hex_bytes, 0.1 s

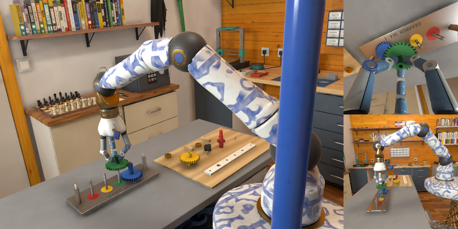R -219 458 911, 0 100 2, -99 0 15, 12, tips 0 -14 146, 12 7 146, -12 8 146. Base. Camera 573, -2 33 94, 100 7 0

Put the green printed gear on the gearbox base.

8067F689B800800800FFE800800800800800800800800800800800800
